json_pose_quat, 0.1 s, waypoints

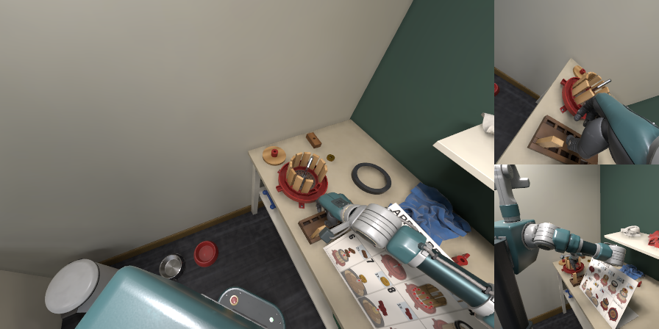R 443 -113 156, 5 -7 -100, 77 64 0, 17, tips 15 24 124, 15 70 125, 6 44 74, -10 40 66, -21 39 60. Base. Camera 121 24 763, 56 23 -80, 39 -92 0
{"arm": {"position": [0.443, -0.113, 0.156], "rotation": [0.040, 0.424, 0.905, -0.020], "gripper": 0.017, "thumb": [0.015, 0.024, 0.124], "index": [0.015, 0.070, 0.125], "middle": [0.006, 0.044, 0.074], "ring": [-0.010, 0.040, 0.066], "little": [-0.021, 0.039, 0.060]}, "base": [0.000, 0.000, 0.000]}

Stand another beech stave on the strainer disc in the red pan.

{"arm": {"position": [0.421, -0.126, 0.142], "rotation": [0.006, 0.391, 0.920, -0.002], "thumb": [0.015, 0.025, 0.124], "index": [0.015, 0.069, 0.125], "ring": [-0.010, 0.040, 0.065]}}
